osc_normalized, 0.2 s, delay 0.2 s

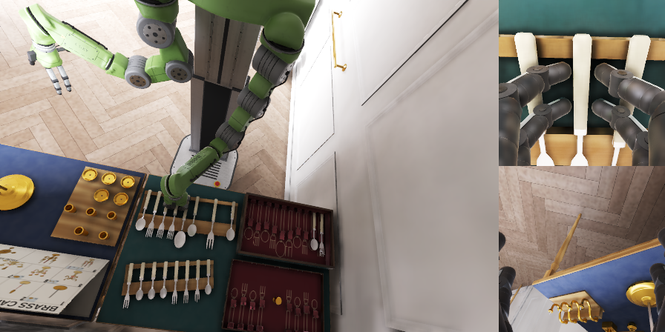R 188 -620 260, 8 -30 -95, 49 84 -23, 126, tips 18 -74 147, 18 74 147, -18 74 147, -18 -74 147. L 494 -21 19, 0 0 -100, -13 99 0, 19, tips 18 18 147, 18 -17 147, -18 -17 147, -18 18 147. Base. Camera 767 127 1100, -46 11 -88, -20 95 22

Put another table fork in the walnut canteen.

[0.000, 0.000, 0.000, 0.000, 0.000, 0.000, -1.00, 0.000, 0.000, 0.000, 0.000, 0.000, 0.000, 0.000, 0.000, 0.000, 0.000, 0.000, 0.000, 0.000, 0.000, 0.000, 0.000, 0.000, 0.000, 1.00, 0.000, 0.000, 0.000, 0.000, 0.013, 0.001, 0.000, 0.013, 0.001, 0.000, -0.011, 0.000, 0.000, 0.000, 0.000]
